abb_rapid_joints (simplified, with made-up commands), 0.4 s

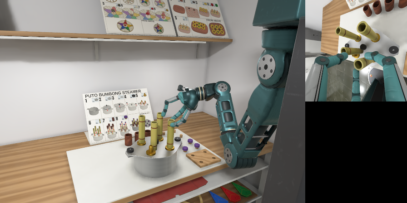R joints -7 15 127 75 -91 143, 406 237 252, 6 64 -77, -7 -76 -64, 50, tips 0 -33 153, 29 17 152, -29 17 152. Torso joints 704. Base. Camera -419 351 573, 96 -4 -28, -4 -100 2
MoveAbsJ [-6.5,15.1,127.1,74.9,-91.0,143.0], v10, fine, tool0;
g_MoveTo 49.9;
Set_thumb [0.0,-32.9,152.6];
Set_index [29.0,16.8,152.4];
Set_middle [-28.9,16.7,152.2];
Set_torso [704.2];
Set_base [0.0,0.0,0.0];

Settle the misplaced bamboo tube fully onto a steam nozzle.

MoveAbsJ [-6.5,14.8,127.0,74.9,-90.9,142.5], v80, fine, tool0;
g_MoveTo 49.4;
Set_thumb [0.0,-32.8,152.9];
Set_index [28.8,16.5,152.3];
Set_middle [-28.6,16.4,152.1];
Set_torso [729.3];
